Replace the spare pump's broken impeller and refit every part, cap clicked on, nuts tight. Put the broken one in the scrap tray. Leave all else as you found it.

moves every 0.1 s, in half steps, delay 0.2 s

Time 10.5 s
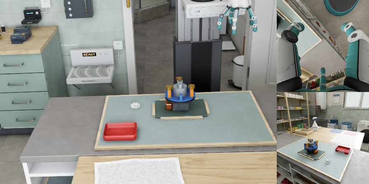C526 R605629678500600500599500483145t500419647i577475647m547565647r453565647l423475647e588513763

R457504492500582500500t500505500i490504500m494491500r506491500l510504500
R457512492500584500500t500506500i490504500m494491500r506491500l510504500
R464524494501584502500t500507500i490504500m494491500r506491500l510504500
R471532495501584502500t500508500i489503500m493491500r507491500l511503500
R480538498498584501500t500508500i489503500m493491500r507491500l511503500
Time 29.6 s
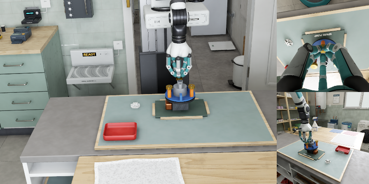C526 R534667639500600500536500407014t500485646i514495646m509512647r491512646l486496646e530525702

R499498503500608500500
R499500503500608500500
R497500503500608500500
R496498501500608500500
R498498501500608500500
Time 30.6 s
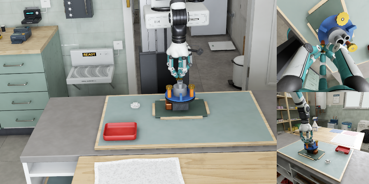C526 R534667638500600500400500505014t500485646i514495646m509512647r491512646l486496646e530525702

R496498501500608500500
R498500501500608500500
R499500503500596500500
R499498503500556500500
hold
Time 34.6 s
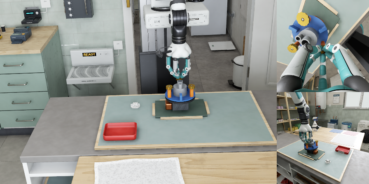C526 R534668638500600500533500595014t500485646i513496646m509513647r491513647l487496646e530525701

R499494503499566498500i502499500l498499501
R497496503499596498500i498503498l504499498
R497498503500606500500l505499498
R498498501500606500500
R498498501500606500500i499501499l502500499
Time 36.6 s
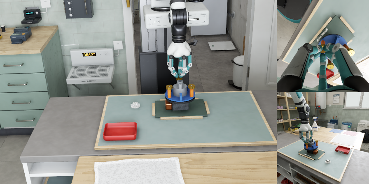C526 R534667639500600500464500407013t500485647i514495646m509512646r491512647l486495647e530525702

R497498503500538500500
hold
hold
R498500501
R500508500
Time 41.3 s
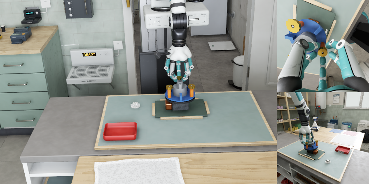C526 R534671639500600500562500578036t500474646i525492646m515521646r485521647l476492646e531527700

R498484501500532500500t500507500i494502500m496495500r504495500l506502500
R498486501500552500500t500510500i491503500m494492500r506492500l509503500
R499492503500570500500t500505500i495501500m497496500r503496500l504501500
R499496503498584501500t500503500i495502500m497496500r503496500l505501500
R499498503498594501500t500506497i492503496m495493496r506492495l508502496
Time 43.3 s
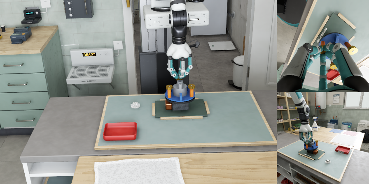C526 R534669638500600500452500412013t500487645i515495646m509512646r492513646l485496646e530525702

R499486503500604500500t500512492i480507486l520506486
R499486503499604498500t500512493i481507487m488484487l520505487
R499484503499602498500t500511493r511483487l519505488
R501484502500602500500t500504498
R501488504500604500500t500499501i485506490m491490492r507490492l514505491
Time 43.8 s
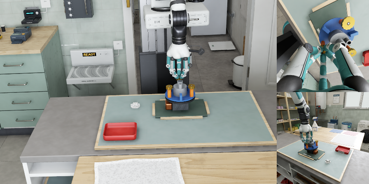C526 R534668639500600500401500489008t500494641i515494646m510511646r492512646l485495646e530525702

R500496500500602500500t500500501r508490492
R497498499500600500500t500488508i503500502m502506504r497505504l497499502
R497498499500590500500t500491506i499502499m500502501r500501501l501501500
R497498503500576500500t500489507i502501502m502505503r497505503l498500502
R497496503500558500500t500493504i501501501r498503502
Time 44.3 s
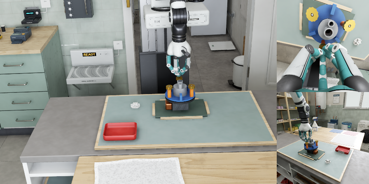C526 R534666639500600500432500573000t500496639i512495645m507507644r494508644l488495645e530524703

R499496503500540500500
R499498503500520500500
hold
hold
hold
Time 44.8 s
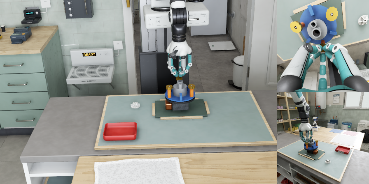C526 R534666639500600500473500596013t500485646i514496647m509512647r491512647l486495647e530524703

hold
R499506503
R499514503
R498516501
R498516501
hold
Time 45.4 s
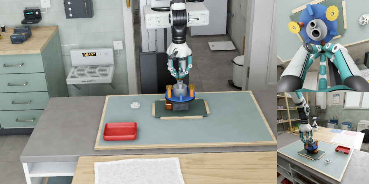C526 R534668639500600500473500596013t500485646i514496646m509512647r491512647l486495647e530525702

Ri501498501
Rr501499499
Ri501498502
R499512503500494500500
R499512503500456500500
R499512504500416500500i502497502l501500499
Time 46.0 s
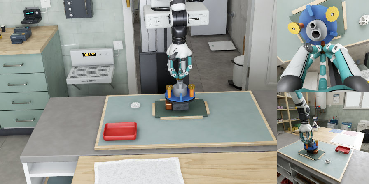C526 R534668638500600500472500596015t500485647i513497646m509513647r491513647l485495647e530526701

R499512504502396499500
R499512504502392499500i503496502r502498499
R499512504502390499500i503496503
R499512504502390499500m500499500
R499512504502390499500i503496503r503498499
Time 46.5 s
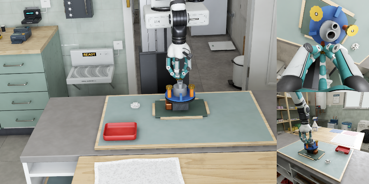C526 R534668638500600499412500548015t500485647i513497645m509512647r490513647l485495647e530526701

R498512505502390499500i504495503
R498512505502390499500i504495504
R499512504502390499500l502501499
R499512504503390501500i505495504l503502499
R498512505501390502500m500501500r504498499
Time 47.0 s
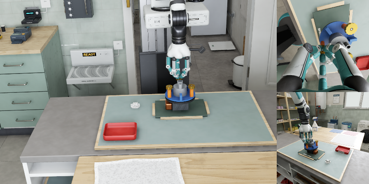C526 R534668638500600499412500452014t500485647i513496646m509512647r490512647l485495647e530526701

R498512505500390500500i506495504
R498514505503390501500l504502499
R498514505503390501500i506495504r504499498
R498514505501390502500i507495504
R498514505501392502500l504503498
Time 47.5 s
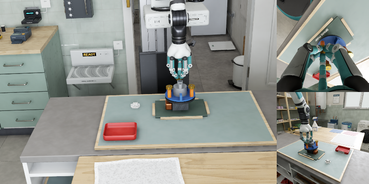C526 R534668638500600499492499400014t500485647i513495646m509512647r491512647l485494647e530526701

R498514505501390502500
R498514505501390502500
R498514505500390500500
R497514503500390500500l503504498
R497514503501390502500r501498499
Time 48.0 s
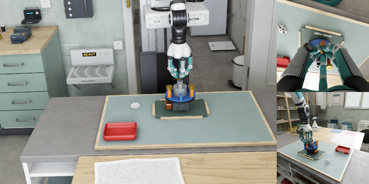C526 R534668638500600500579500439014t500485647i514496646m509512647r492513646l486494647e530526701

R497514503501390502500i506495505l502504498
R497514503500390500500
R497514503499390498500
R497514503499390498500i506494504r500497499
R497514503500390500500
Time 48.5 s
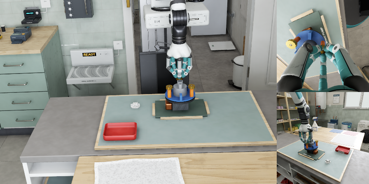C526 R534668639500600500594500533014t500485647i514496647m509513647r493513647l486495646e530526701

R497514503498390501500m500499500r499497499
R497514503500392500500l501503499
R497514503500418500500r498497499
R497514503499460498500i506494502
Rr498497500
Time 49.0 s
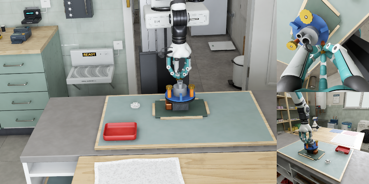C526 R534668639499600500526500597014t500485647i515496647m509512647r493513646l486495646e530526701

Rr497497500l501504500
hold
Ri505495503l501504500
Rr498497500
Rt500499500i506494504m500501499r498499500l499502500
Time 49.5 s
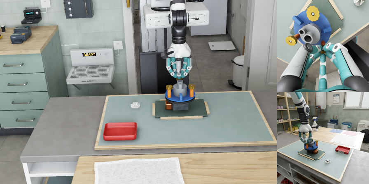C526 R534668639500600499516501599014t500485647i515495646m509512647r491512646l486496646e530525702

R497504503t500495500i510493504m502504499r496502500l495501500
R497492503502502499500t500492500i515492503m505508499r493507500l491499500
R498490501502522499500t500491500i515494501m506508500r493510500l488497500
R498490501500550500500i504501498r497508500l492496500
R499496503500564500500i498503498l496496501
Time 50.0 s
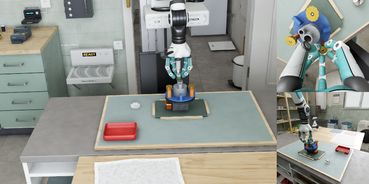C526 R534668639500600500519500598025t500479647i525489649m512517646r486515646l481496646e530525702

R499498503500566500500i496504498
R499506503500546500500t500499500l500499500
R497514503500520500500
R497518503
R498516501
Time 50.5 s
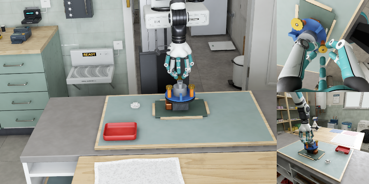C526 R534667639500600500561500579036t500474647i525492647m515521646r484521646l475492647e530525702

R499510503
R499504503
hold
hold
Rt500503500i498501500m499499500r501499500l502501500
Rt500505500i495501500m498497500r503497500l504501500
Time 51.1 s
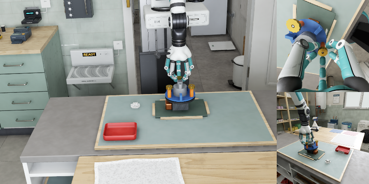C526 R534671639500600500562500578036t500474647i525492647m516521646r484521646l475492646e530527700

Rt500505500l504501500
Rt500505500i495501500m497497500r503497500l504501500
Rt500505500i495502500m497497500r503497500l504501500
Rt500500499i495502500m497497500r502497500l504501500
Rt500499499i500500499m498496500r502496500l505501500
Rt500505498i496501497m499497498r502497498l504501498
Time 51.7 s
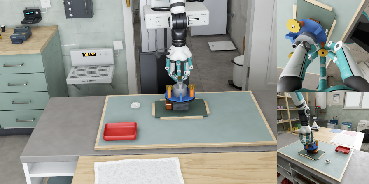C526 R534671639500600500562500578026t500480647i519493647m513518646r488518646l480494647e530527700

Rt500509497i491503495m496494496r505494496l508503495
Ri490504495l508503495
R499494503m495494496
R499482503i491503496r504494496
R501470504500506500500
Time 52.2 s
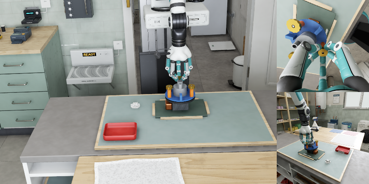C526 R534671638500600500562500578023t500481647i518494646m512516646r489516646l481494646e530527700

R505458502500524500500
R518452504500544500500
R541452502500566500500m495493496r505493496l509501496
R563460503500580500500t500508496i489503495m494492495r506491495l511502495
R575474503500584500500t500509496i488503494m493491494r507491494l512502494
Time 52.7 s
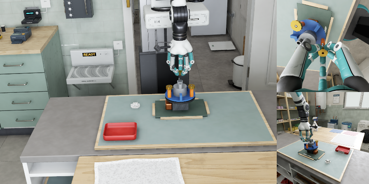C526 R536663639500600500575500567023t500481647i518494646m512517646r488516646l481495646e531523705

R578486504500586500500
R578498504500588500500
R578510504499588498500m494491495
R574528506499590498500
R563550505499592498500
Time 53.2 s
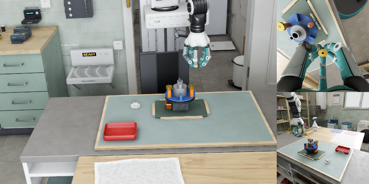C526 R555658639499600500600501496023t500481647i518494646m511516646r488516646l481494646e539522709

R552566503499594498500
R539580503499598498500
R529588503499602498500
R518592504499602498500
R510588503499596498500
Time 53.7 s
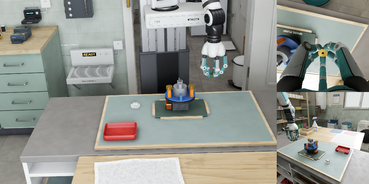C526 R572672640499600500563500422023t500481647i518494646m512516646r488516646l481494646e549530700

R503578503499584498500
R501562502499566498500
R499546503500546500500
R499532503498526501500
R499522503
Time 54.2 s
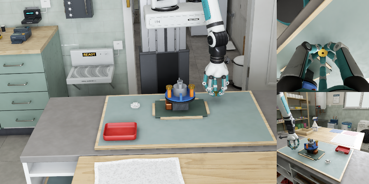C526 R575694640500600500487500401023t500481647i518494646m512516646r488516646l481494646e555544688

R499514503499502498500t500507497i492502496m495495497r504495497l509501495
hold
Ri491502496r505494497
Rt500508496i490503495m494493496r506493496l511501495
Rt500507497i491502496m495494497l510501496
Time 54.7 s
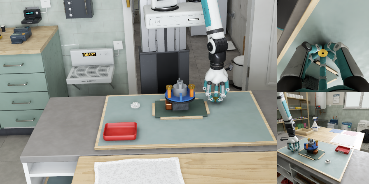C526 R575700640500600500475500403023t500481647i518494646m511517646r488516646l481494646e556548686

Rt500504498i495501498m497496498r503496498l506501498
Rt500501500i499500500m499499500r501499500l501500500
Rt500499500i501500500m501500500r500501500l500500499
Rm500501500r500501500l499500500
Rt500499499i501500499m501501499r499501499
Rt500499500i501499500l499499500
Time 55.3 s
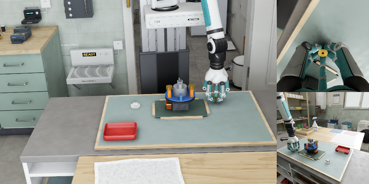C526 R575700640500600500475500403026t500480647i519494647m512517647r487517646l480494646e556548686

Rt500496500i504498500m503503500r497503500l496498500
Rt500494500i505498500m503504500r497504500l494498499
Rm503503501r498504501l496499500
Rt500498500m501501501r499501501
Rr500500501l500500501
hold
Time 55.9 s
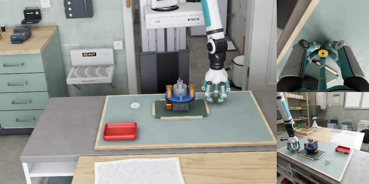C526 R575700640500600500475500403036t500474647i523492646m515521646r485521646l475492646e556548686

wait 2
R498492501
R498480501
R496464501500508500500
R497450503500530500500
R496436501500556500500
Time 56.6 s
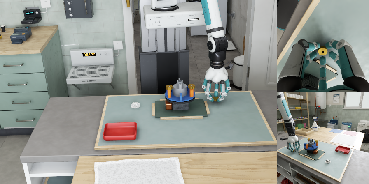C526 R575698640500600500475500403036t500474647i524492647m515521647r484521647l475492647e556547686

R496424499500580500500
R490414495500596500500
R484412491500602500500
R476414485500604500500
R467420478500606500500
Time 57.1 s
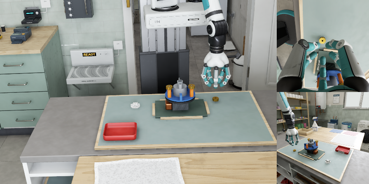C526 R574679639500600500421500438036t500474647i524492647m515521647r484521647l475492647e552535695

R456430471502606499500
R444448460502606499500
R435468453500606500500
R429484449501606502500
R428494453501600502500
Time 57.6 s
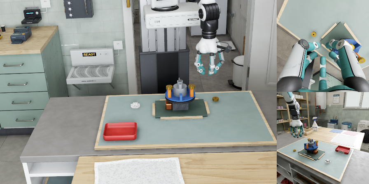C526 R563661631501600500405501530036t500474647i525492647m515521647r484521647l475492647e543527701

R436498457500590500500
R448500465498574501500
R462498475498554501500
R474498486500534500500
R487498494500516500500
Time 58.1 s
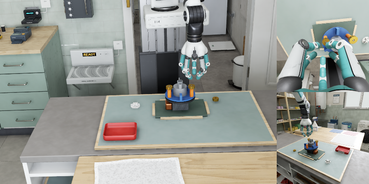C526 R547661619500600500456500590036t500474647i525492647m515521647r484521647l475492647e536530696

R496498499
hold
hold
Rt500503500i498501500m498497500r502497500l503501500
Rt500507500i494502500m496494500r504494500l507502500
Rt500506500i491503500m497495500r506492500l506501500
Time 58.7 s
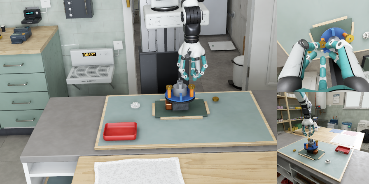C526 R545661618500600500466500594036t500474647i525492647m515521647r484521647l475492647e535531695

Rt500506500i495502500m496495500r504495500l506502500
Rt500505500i495502500m496495500r503495500l506502500
Rt500507497i491503495m493491495r506491495l510504495
Rt500501499i499500499m499498499r501498499l502501499
Rt500500501i500500501m500500501l500500501
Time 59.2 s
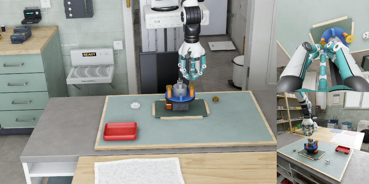C526 R545661618500600500466500594021t500482647i518494647m511515647r490514647l482494647e535531695

R499510503m501502502l498499502
R499536503t500500501i500500501
R499552503
R498544501
R498524501500484500500
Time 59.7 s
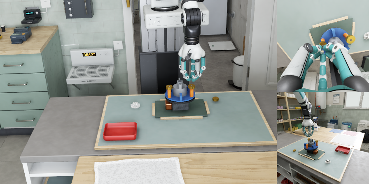C526 R545664618500600500466500594014t500485647i515495647m509512647r491512646l486495647e535533693

R498512505500444500500
R499512504500408500500m502501501
R499512503500392500500m502501501r501501501
R499512503500390500500i501499501r501502501l501501499
R497512503500390500500m503501501
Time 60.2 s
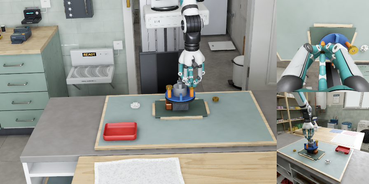C526 R545669618500600500435500576013t500485647i514496646m507511646r491511646l485495647e536536690

R497512503502390499500i501499502r501502502
R497512503502390499500m503501502
R497512503501392497500m503502502
R498514505499392498500i502499502r502503502l502502499
R497514503500390500500r502504502
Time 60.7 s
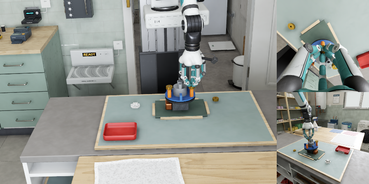C526 R545669618499600500401499487013t500485647i513495646m509511646r490511646l485495647e536536690

R497514503503390501500i503500502l503502499
R499514503503390501500
R497514503502390499500r502505502
R497514503502390499500m500501500r502506501
R497514503500390500500i503500501m499499499l503502498
